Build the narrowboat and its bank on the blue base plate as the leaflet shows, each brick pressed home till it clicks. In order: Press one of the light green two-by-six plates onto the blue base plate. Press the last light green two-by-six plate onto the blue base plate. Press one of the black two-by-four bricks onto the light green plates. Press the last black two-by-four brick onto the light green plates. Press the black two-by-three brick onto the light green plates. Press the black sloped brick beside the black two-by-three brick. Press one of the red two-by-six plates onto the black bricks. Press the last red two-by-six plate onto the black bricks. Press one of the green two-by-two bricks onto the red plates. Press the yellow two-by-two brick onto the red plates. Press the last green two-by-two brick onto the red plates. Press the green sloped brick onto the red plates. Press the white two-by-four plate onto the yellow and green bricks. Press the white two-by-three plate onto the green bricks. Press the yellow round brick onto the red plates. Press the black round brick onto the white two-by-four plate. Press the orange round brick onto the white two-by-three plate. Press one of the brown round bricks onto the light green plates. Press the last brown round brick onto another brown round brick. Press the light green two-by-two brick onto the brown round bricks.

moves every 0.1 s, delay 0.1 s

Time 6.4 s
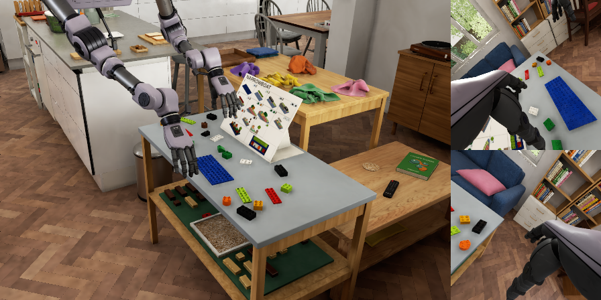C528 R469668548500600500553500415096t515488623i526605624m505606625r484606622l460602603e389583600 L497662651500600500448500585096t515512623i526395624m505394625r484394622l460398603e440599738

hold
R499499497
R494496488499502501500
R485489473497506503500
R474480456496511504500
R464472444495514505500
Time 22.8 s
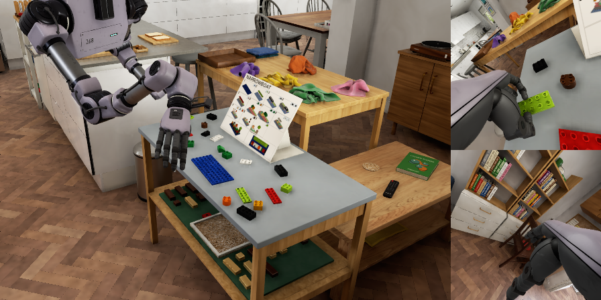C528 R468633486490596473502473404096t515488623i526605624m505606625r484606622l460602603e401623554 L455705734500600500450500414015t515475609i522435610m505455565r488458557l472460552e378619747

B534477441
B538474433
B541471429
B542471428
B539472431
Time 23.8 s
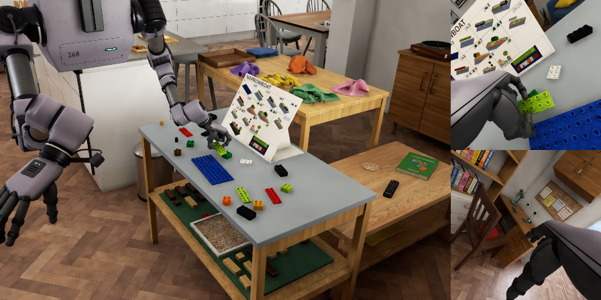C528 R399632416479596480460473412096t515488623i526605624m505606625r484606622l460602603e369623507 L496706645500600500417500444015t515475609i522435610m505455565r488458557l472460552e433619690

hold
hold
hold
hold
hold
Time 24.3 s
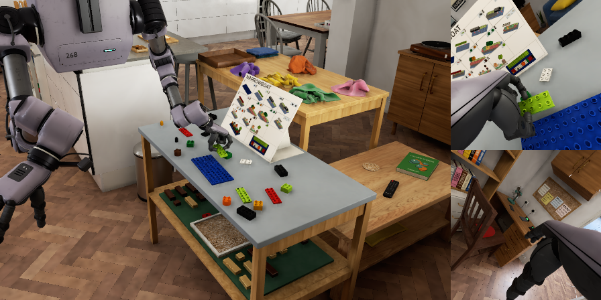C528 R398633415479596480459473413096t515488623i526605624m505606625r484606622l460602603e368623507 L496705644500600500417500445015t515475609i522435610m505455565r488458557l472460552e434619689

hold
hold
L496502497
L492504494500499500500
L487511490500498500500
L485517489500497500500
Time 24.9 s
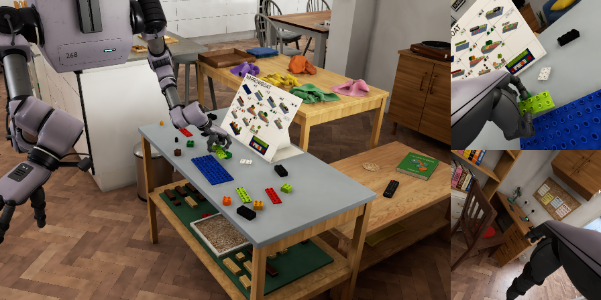C528 R398633415479596480459473413096t515488623i526605624m505606625r484606622l460602603e368623507 L494707642500600500417500444015t515475609i522435610m505455565r488458557l472460552e428623686

L489516491
L495511496
L499505500
L500503500
hold
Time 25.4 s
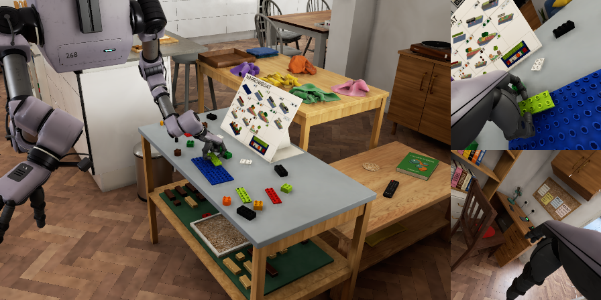C528 R398633415479596480459473413096t515488623i526605624m505606625r484606622l460602603e368623507 L490713639500600500418500442015t515475609i522435610m505455565r488458557l472460552e423627680

hold
hold
L499502502500499500500
L499504503
L499504502500499500500
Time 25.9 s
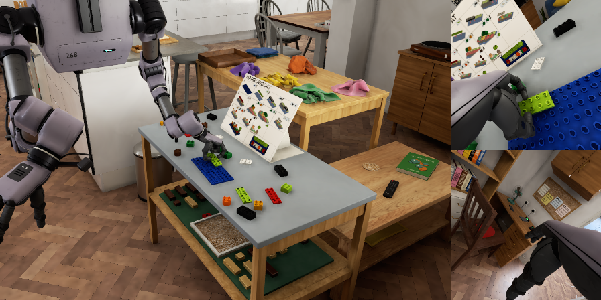C528 R398633415479596480459473413096t515488623i526605624m505606625r484606622l460602603e368623507 L490714640500600500419500442015t515475609i522435610m505455565r488458557l472460552e423627680

L500503501
L500504500
L500505500
hold
hold
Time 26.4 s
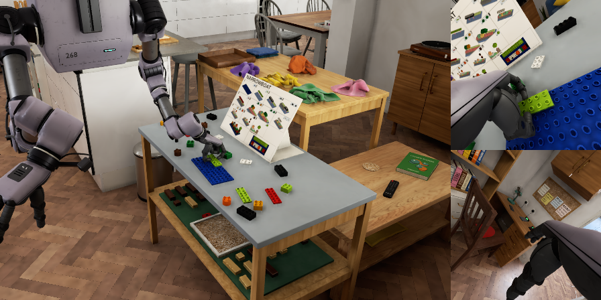C528 R398633415479596480459473413096t515488623i526605624m505606625r484606622l460602603e368623507 L490715640500600500419500441015t515475608i523435610m505455565r488458557l472460552e423628680

L500502500t501497500
L500501500t501499500i500501500
Lt500501500i500499500
L500500500
L500495500t500502500i500499500
L500491500t500502500i500499500
L500490500t500502500i500496500m500501503r500501503l500501502
L500491500m500501505r500501505l500501504
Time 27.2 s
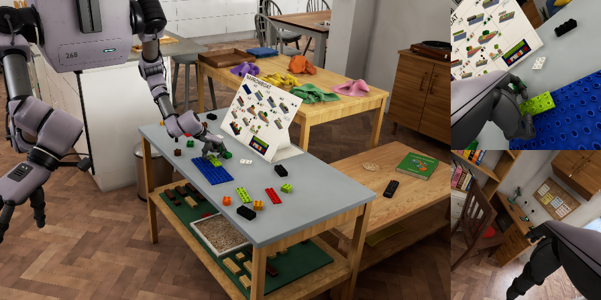C528 R398633415479596480459473413096t515488623i526605624m505606625r484606622l460602603e368623507 L490712640500600500419500441019t515478608i523432610m505456565r488458558l472461553e423627681

L500495500t500500501m500501507r500501506l500501505
Lm500500506r500501505l500501504
Lt501499500m500500504l500501503
Lr500500502
Lt501498500i500502500m500500501l500500501
L500501500t500495500i499506500m500500501r500500501l500500501
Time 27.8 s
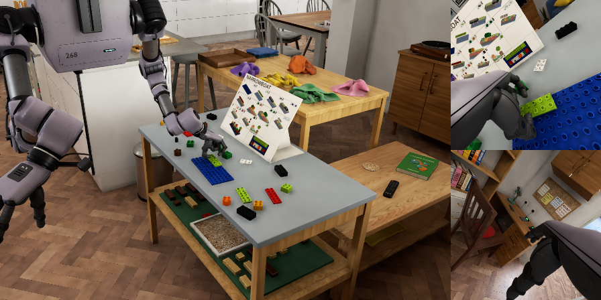C528 R398633415479596480459473413096t515488623i526605624m505606625r484606622l460602603e368623507 L490711640500600500419500441019t516477608i523430610m505457573r489460565l473463559e423626682

L500502500t500492500i499509500
L500503499t500490500i500505500
Li500506500
L500502500t500504499i500503498
L500503500t500499497i499509495m500500498r500500498l500500498
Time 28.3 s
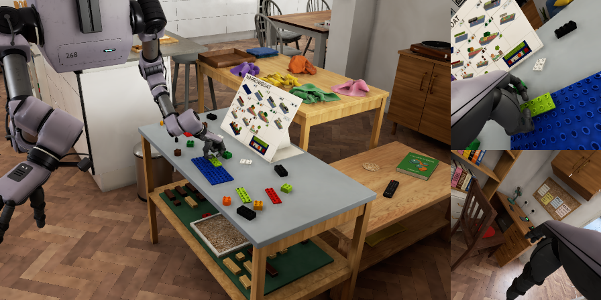C528 R398633415479596480459473413096t515488623i526605624m505606625r484606622l460602603e368623507 L490712639500600500419500441003t516466609i522440610m505457574r489460566l473463560e423627681

L500504500t500503500i500501500m500499500r500500501l500499500
L499505500t500498501m500500501r500500501l500500501
L499509500t500500501i500498502m500500501r500500501l500500501
L499513499t501492497i500507497m500500498r500500498l500500499
L497518498t501489496i499510496m500500497r500500497l500500497
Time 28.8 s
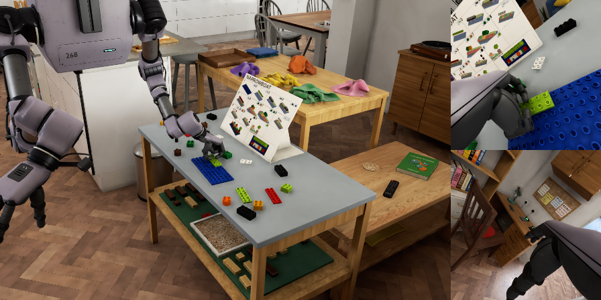C528 R398633416479596480459473413096t515488623i526605624m505606625r484606622l460602603e368623507 L490714640500600500419500441003t516468607i522443607m505456574r489460566l473462560e423628679

L495521498t501490497i499509497m500500497r500500497
L493521498t501494500i500505500m500500497r500500497l500500498
L493522499t501496503i500502503m500500497r500500497l500500498
L493522499m500500497r500500497l500500498
L493519499
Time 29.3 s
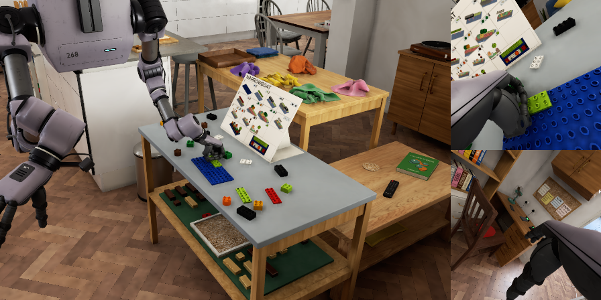C528 R398633416479596480459473413096t515488623i526605624m505606625r484606622l460602603e368623507 L491716639502600500419501441000t516461600i521449601m505456569r489460561l473462556e422629678

L495506500t501496504m500500497r500499497l500500498
L497491501
L499481502t501496501m500500497r500499498l500499498
L501476501t499505504i500493504m500500508r500501508l500500506
L501485500t499506503m500501508l500500506
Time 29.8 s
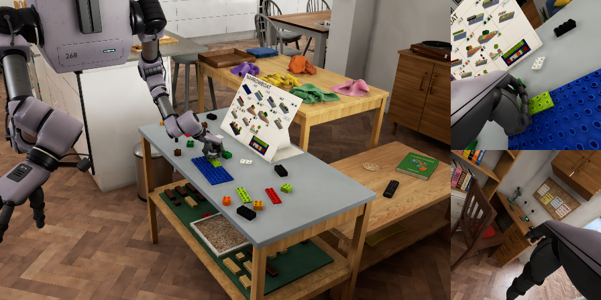C528 R398633415479596480459473413096t515488623i526605624m505606625r484606622l460602603e368623507 L490711639500600500419500441000t516459606i521449606m505456565r488459558l473462553e423626682

Lm500500506r500501506
L499500500m500500502r500500502
Li500499500
R500500500 L501498499t500502500i500498500
L502494496t500505500i500495500
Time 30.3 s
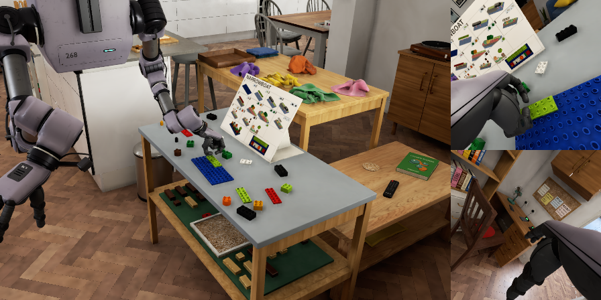C528 R398633415479596480459473413096t515488623i526605624m505606625r484606622l460602603e368623507 L490708639500600500419500441001t515466608i522442610m505457574r489460566l473462559e424625683

L505490489500501500500t501508500i501492500
L511490476500502500500t500510500i501490500
L517491463500503500500t500509501i501489500
L521495455500504500500t500510501i501490500
L523498452500504500500t500508501
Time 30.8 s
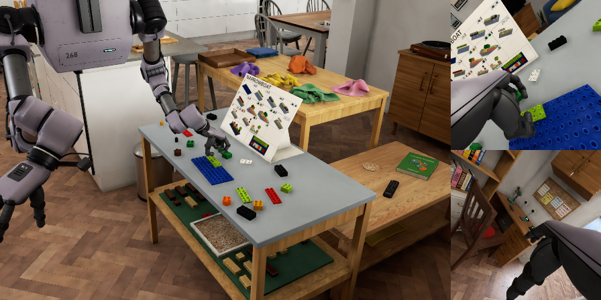C528 R398633415479596480459473413096t515488623i526605624m505606625r484606622l460602603e368623507 L496703627500600500417500444020t515477609i523428610m505457574r489460566l473462559e427634673

L524500449500504500500t500505499
L524501448500505500500
L524500449500505499500
L524500450500504499500
L524502449500504500500
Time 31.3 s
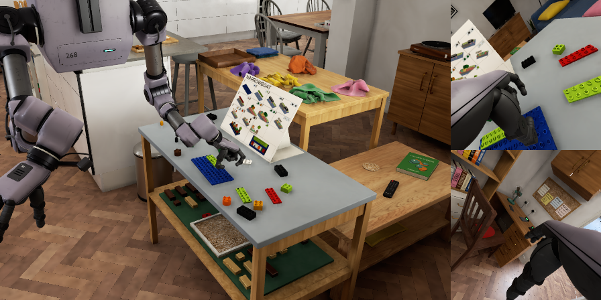C528 R398633415479596480459473413096t515488623i526605624m505606625r484606622l460602603e368623507 L509703599500600500413500451028t515484608i524424610m505457574r489460566l473462559e435647646

L523505453499504500500
L518508462499503500500
L514510471500503500500
L508510482
L504510492
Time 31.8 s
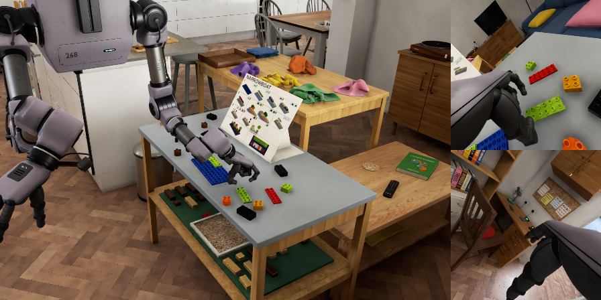C528 R398633415479596480459473413096t515488623i526605624m505606625r484606622l460602603e368623507 L519707578500600500410500457028t515484608i524424610m505457574r489460566l473462559e442650627

L501506498
hold
hold
hold
L499508501
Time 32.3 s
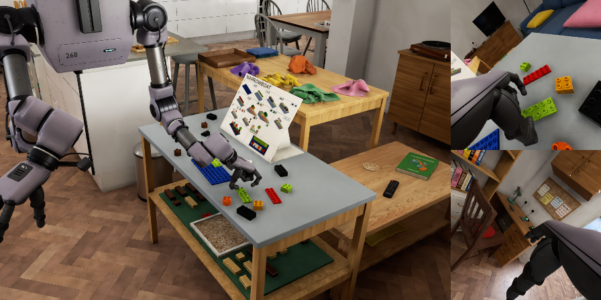C528 R398633415479596480459473413096t515488623i526605624m505606625r484606622l460602603e368623507 L520709577500600500410500457028t515484608i524424610m505457574r489460566l473462559e443650626

L499516501
L498519501
L499518501
L500513500
L500507500
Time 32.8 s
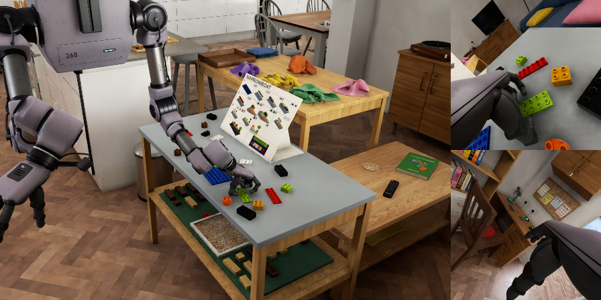C528 R398633415479596480459473413096t515488623i526605624m505606625r484606622l460602603e368623507 L519718577500600500410500457028t515484608i524424610m505457574r489460566l473462559e443650624

L500504500
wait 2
Lt500499500i500501500
Lt500496500i499505500
L500500500500501500500
Lt500494500i499504500
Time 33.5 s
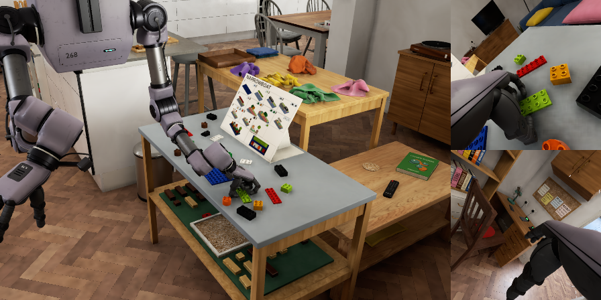C528 R398633415479596480459473413096t515488623i526605624m505606625r484606622l460602603e368623507 L520719577500600500410500457023t515481608i523428609m505457574r489460566l473462559e443650624

Li499504500
Li499504500
Lt500498500i499504500
Lt500498500i500504500
Lt500502500i500501500
L500501500t500499499i500502499m500500499r500500499l500500499
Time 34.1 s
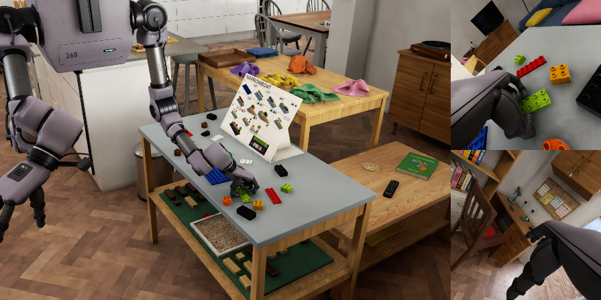C528 R398633415479596480459473413096t515488623i526605624m505606625r484606622l460602603e368623507 L520718577500600500409500458017t515477608i523434610m505457574r489460566l473462559e443650624

Lt501497499i500503499m500500497r500500497l500500497
L499502500t501495499i500504499
Lm500500497r500500497l500500498
Lm500500497r500500497l500500498
L500501500m500500497r500500497l500500498
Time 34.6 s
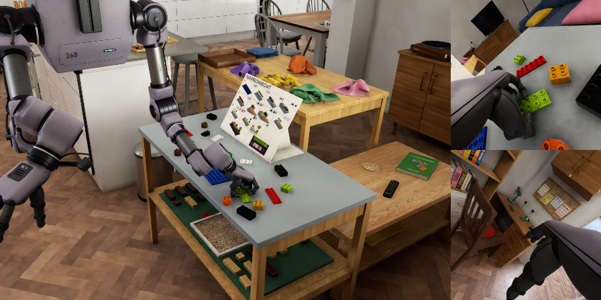C528 R398633415479596480459473413096t515488623i526605624m505606625r484606622l460602603e368623507 L520719577500600500409500458015t516475608i523434609m505457570r489460562l473462556e443650624

Li500504499m500500497r500500497l500500498
hold
Lm500500497r500499498l500499498
hold
L500499500
L499494502m500499499r500498499l500499499
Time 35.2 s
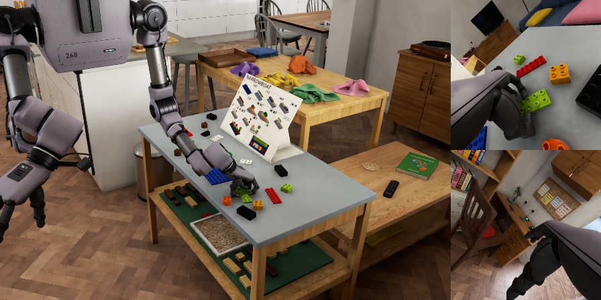C528 R398633415479596480459473413096t515488623i526605624m505606625r484606622l460602603e368623507 L520719577500600500409500458015t516475608i523434609m505457565r488459558l473461553e443650624

L497488506500499500500
L491484519500497500500
L485483532500496500500
L480487544500495500500
L477490551500494500500
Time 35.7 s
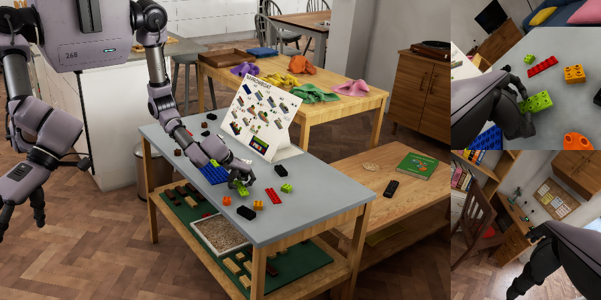C528 R398633415479596480459473413096t515488623i526605624m505606625r484606622l460602603e368623507 L515711587500600500411500454015t516475608i523434609m505456564r488457557l472460552e437649638

L476494552500494500500
L477497549500494500500
L480502543500495500500
L484507534500496500500
L491510520
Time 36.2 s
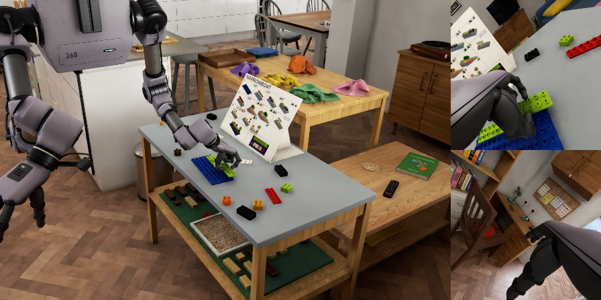C528 R398633415479596480459473413096t515488623i526605624m505606625r484606622l460602603e368623507 L502710613501600499417500444015t516475608i523434609m505456564r488457557l472460552e429641661

L497509507501499501500
L499507502
L500504500500499500500
hold
L500501500
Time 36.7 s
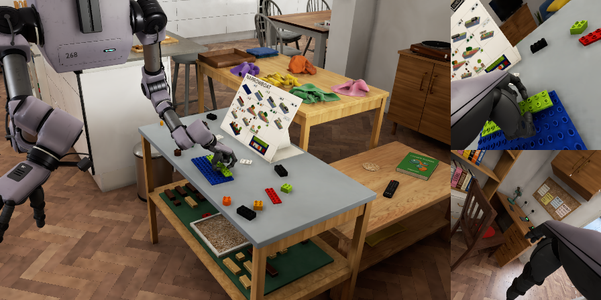C528 R398633415479596480459473413096t515488623i526605624m505606625r484606622l460602603e368623507 L501713617500600500418500443015t516475608i523434609m505456564r488457557l472460552e428641662

hold
hold
hold
L500501501500501500500
L499503501
L499504501
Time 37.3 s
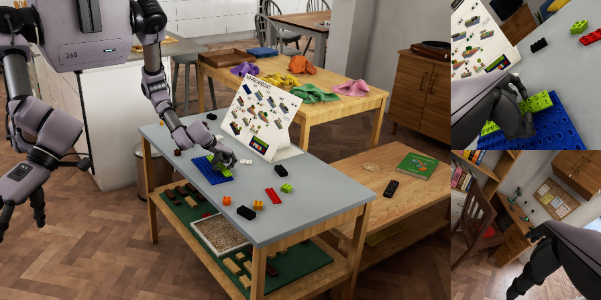C528 R398633415479596480459473413096t515488623i526605624m505606625r484606622l460602603e368623507 L501714617500600500418500443015t516475608i523434609m505456564r488457557l472460552e428641662

L500503500
L500501501
hold
L500502501t500498499
L500504500
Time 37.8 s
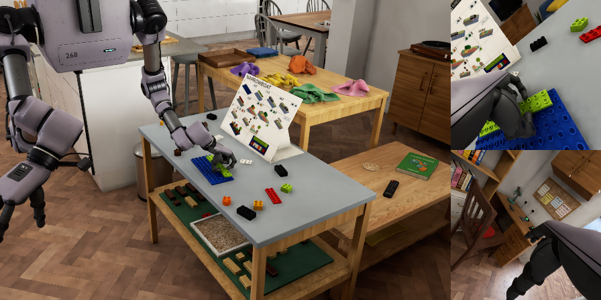C528 R398633415479596480459473413096t515488623i526605624m505606625r484606622l460602603e368623507 L500715618500600500418500443015t516475608i523434609m505456564r488457557l472460552e428641662

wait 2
L500502500i500503499
L500501500t500499500i500501500
L500500500t500501500i500499500
L500499500
L500495500t500502500i500499500
L500491500t500502500i500497500m500501503r500501503l500501502
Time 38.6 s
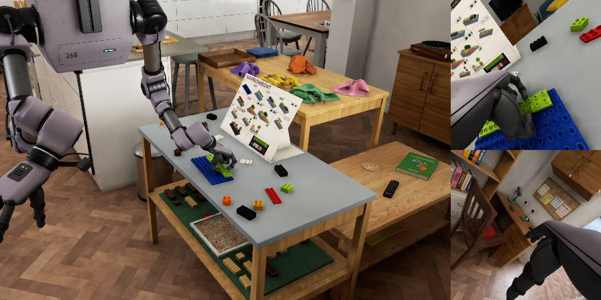C528 R398633415479596480459473413096t515488623i526605624m505606625r484606622l460602603e368623507 L500714618500600500418500443017t515476608i523433609m505456564r488457557l472460552e428640662

L500491500m500500506r500501505l500501504
L500492500m500500506r500502506l500502505
L500495500i500499501m500500506r500501505l500501504
Ll500501503
Lm500500503r500500502l500500502
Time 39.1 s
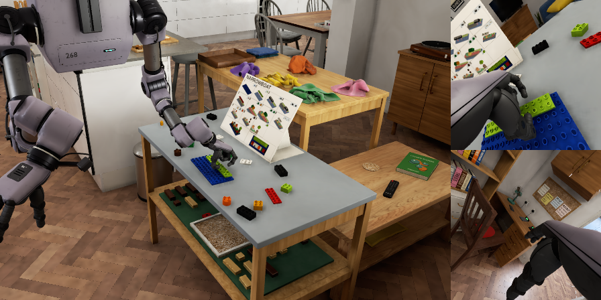C528 R398633415479596480459473413096t515488623i526605624m505606625r484606622l460602603e368623507 L500711618500600500418500443019t515478608i523430610m505457573r489459565l473462558e428640663

hold
Lt500498501i500502500l500500501
L500501500t500495501i499506500
L500502500t500492500i499509499
L500502500t500490500i499505500
L500503500i499505500
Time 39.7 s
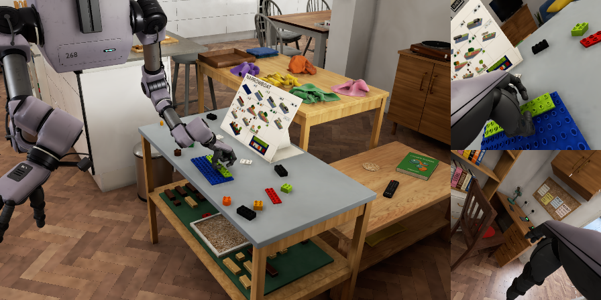C528 R398633415479596480459473413096t515488623i526605624m505606625r484606622l460602603e368623507 L500712618500600500418500443008t515470609i522438609m505456574r489459566l473462559e428640663

L500503500t501504499i500502499
L500503500t501498497i499509496m500500498r500500498l500500498
L500503500t500502500i500502500m500500501r500500501l500500501
L500505500t500498501m500500501l500500501
L499509500t500501501i500499502m500500501l500500501
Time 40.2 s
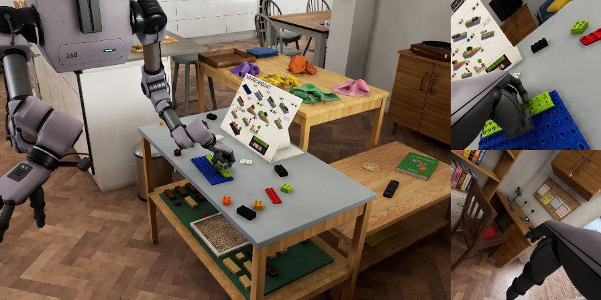C528 R398633415479596480459473413096t515488623i526605624m505606625r484606622l460602603e368623507 L500714618500600500418500443004t516468608i522443609m505457574r489460566l473462560e428640663

L498513500t501493497i500506497m500500498r500500498l500500498
L497518499t501492498i499507497m500500497r500500497
L494522499t501492499m500500497r500500497l500500497
L493522500m500500497r500500497
L495522501t502497503i500499504m500500497r500500497l500500498
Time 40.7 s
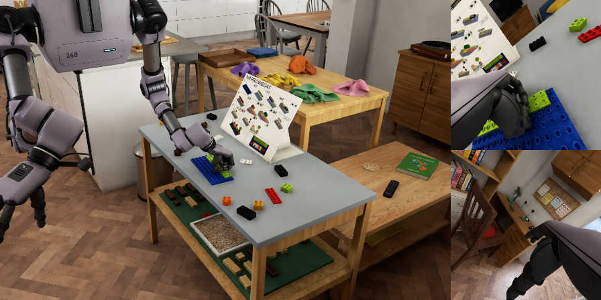C528 R398633415479596480459473413096t515488623i526605624m505606625r484606622l460602603e368623507 L500716617502600499418501443000t514463602i521451602m505456571r489459563l473462557e427641661

L495522502t502498504m500500497r500500497l500500498
L495519502
L497506502i500498505m500500497r500499497l500500498
L499491503
L500481503501501501500i500498504m500500497r500499497l500499498
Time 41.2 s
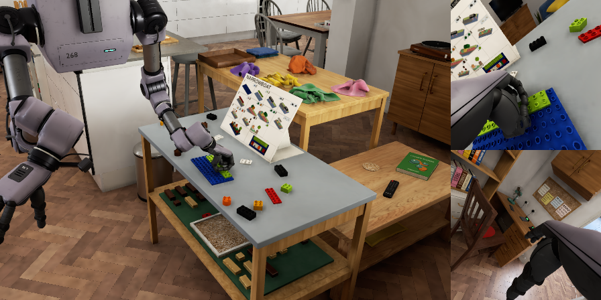C528 R398633415479596480459473413096t515488623i526605624m505606625r484606622l460602603e368623507 L500715617500600499418500443000t515461605i521449605m505456566r488459558l473462554e428641662

L501476501t500504503i500492504m500500508r500501508l500500506
L500485500m500501508l500500506
Lm500500506r500501506
L500500500m500499502r500500502
hold
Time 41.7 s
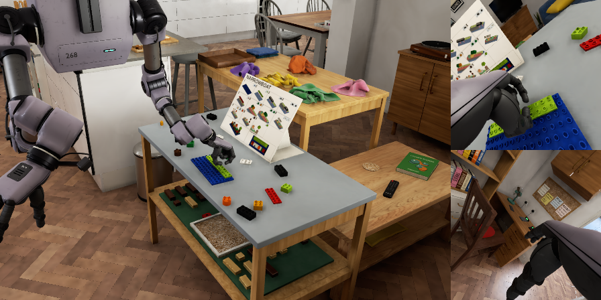C528 R398632415479596480459473413096t515488623i526605624m505606625r484606622l460602603e368623507 L500708618500600500417500444001t515465608i522442609m505457573r489460565l473462559e428639665

R500500500 L500500500t500500501i500500501m500500501
Lt500505506i500493508m500500507
Lt499519515i502477516m500493527
Lt500533515i503462514m500467545
Lt500537508i503466506m500445541
Lt501528500m500451521
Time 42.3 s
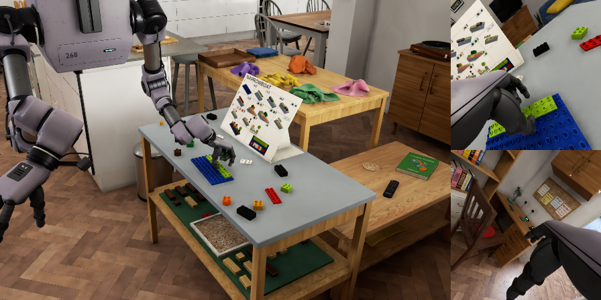C528 R398632415479596480459473413096t515488623i526605624m505606625r484606622l460602603e368623507 L500708618500600500417500444053t515491625i524409627m505438614r489460566l473462559e428639665

Li501491498m500469504
Lm500487499
hold
Lt500497501i500499500m500501500
L502496500t500492501i500503500m500505500
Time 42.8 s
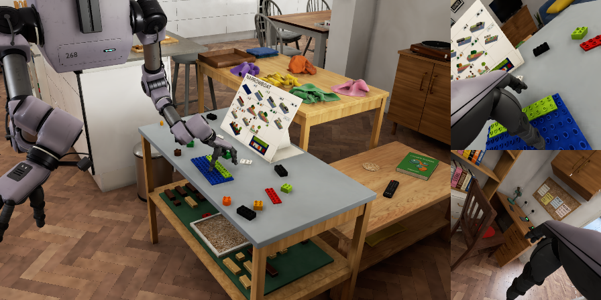C528 R398632415479596480459473413096t515488623i526605624m505606625r484606622l460602603e368623507 L500708618500600500417500444096t515512623i526396625m505395625r489460566l473462559e428639665

L506491500500501500500t500489501i499507500m500508500
L518487500500503500500t500489500i499509500m500510500
L534485501500505500500t500490500i499510500m500510500
L548486501500506500500t500490500i499510500m500511500
L555490501500507500500i499510500m500511500
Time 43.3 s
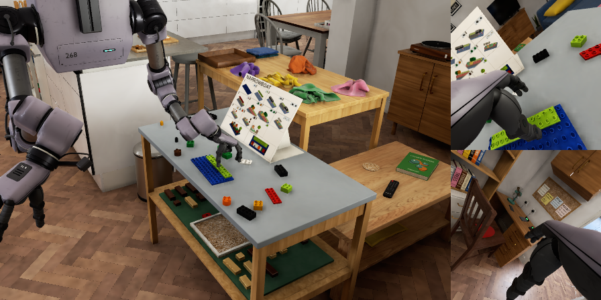C528 R398632415479596480459473413096t515488623i526605624m505606625r484606622l460602603e368623507 L511702618500600500414500448073t515496624i525409625m505408625r489460566l473462559e443636670

L557493500501508500500t500494500i500505500m500505500
L559493500501509500500i500505500m500505500
L559494500500508500500t500491500i500504500r500500499
L557495501500508499500t499500500i500501500m500501500r500500501
L551499501500507499500t500496500i500503500m500503500r500501500
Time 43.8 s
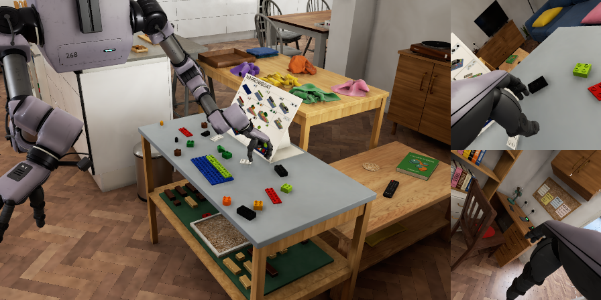C528 R398632415479596480459473413096t515488623i526605624m505606625r484606622l460602603e368623507 L542699618499600500408499462052t515486625i524418625m505418625r489460565l473462559e470628670

L544503501500506499500t500503500i500500501m500501500r500500501
L530508500500504499500i500500501m500500501
L515511500500502500500i500499500m500499500
L504509500500501500500
L501505500
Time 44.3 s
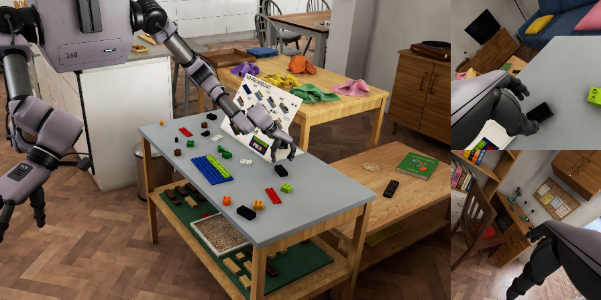C528 R398632415479596480459473413096t515488623i526605624m505606625r484606622l460602603e368623507 L560702619499600500405499470054t515488625i524419626m505419626r489460567l473462559e476629663

L500501500
hold
Lt500499500
L499506500t500496500i500504500m500504500
L499514500t500493500i499507500m500507500
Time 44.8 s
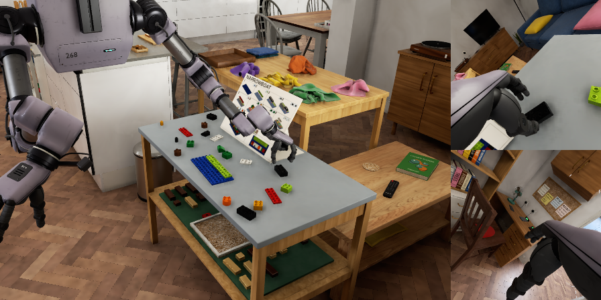C528 R398632415479596480459473413096t515488623i526605624m505606625r484606622l460602603e368623507 L560702619500600500405500470054t515488625i524418626m505419625r489460567l473462559e476629662

L498520500499499500500t500490500i499510500m500510500
L499522500t500489500i499511500m500511500
L500517500t500489500i499511500m500511500
L500511500t500490500i499506500m500511500
Lt500500499i500502499m500501499
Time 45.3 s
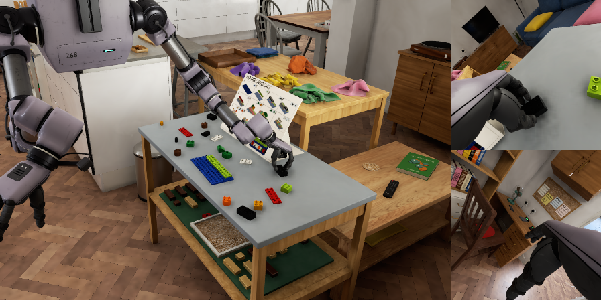C528 R398632415479596480459473413096t515488623i526605624m505606625r484606622l460602603e368623507 L560712619500600499405500469028t515476625i522433626m505433626r489460567l473462559e473634656

Lt502485496i499507498m500505497r500500498l500500499
Lt503472490i499513496m500511495r500500497l500500497
L499502501t504466487i499517495m500515494r500500497
Lr500500497l500500498
Lt504467487i499518494m500516493r500500497l500500498
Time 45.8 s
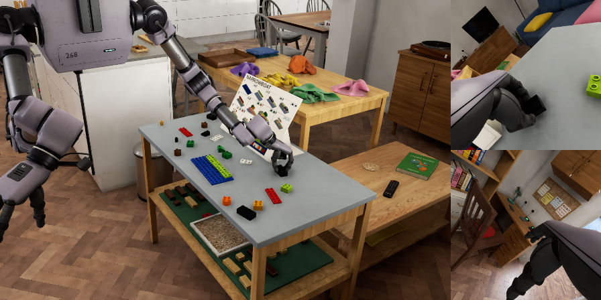C528 R398632415479596480459473413096t515488623i526605624m505606625r484606622l460602603e368623507 L560712619500600499405500469026t515474624i522434625m505433625r489460563l473462556e473634656

Lr500500497l500500498
Lr500500497l500500498
hold
Lm500516494r500499497l500499498
hold
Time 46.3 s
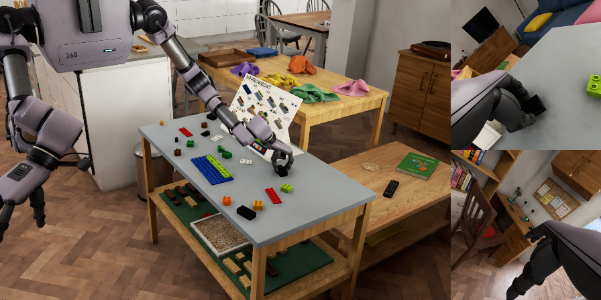C528 R398632415479596480459473413096t515488623i526605624m505606625r484606622l460602603e368623507 L560712619500600499405500469025t515474624i522434625m505434625r489460559l473462553e473634656

hold
L498495501r500499499l500499498
L493488502
L479484505501499500500
L464484508500498500500t505467487r500499499l500499500
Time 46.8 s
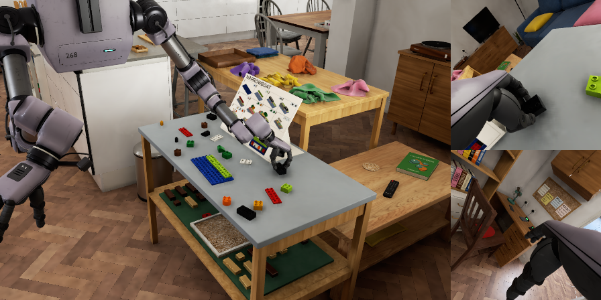C528 R398632415479596480459473413096t515488623i526605624m505606625r484606622l460602603e368623507 L556708620500600500405500469025t515474624i522434625m505433625r488458557l472460551e472632662

L451489511500497500500
L446494512500497500500
L442497512500498501500
L441498513500498501500
L442498513500497500500
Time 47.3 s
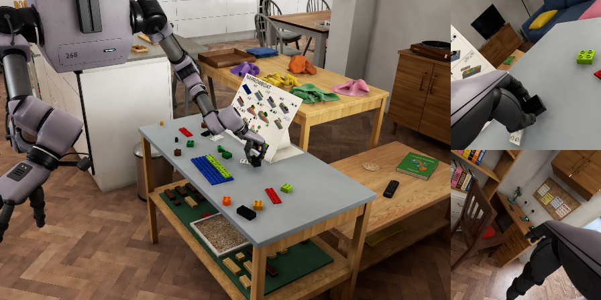C528 R398632415479596480459473413096t515488623i526605624m505606625r484606622l460602603e368623507 L526704626501600500407501464025t515474624i522434625m505434625r488457556l472459551e456626679

L441498512500497500500
L443498512500497501500
L443499512500497501500
L443500513500497501500
L445502512499498501500
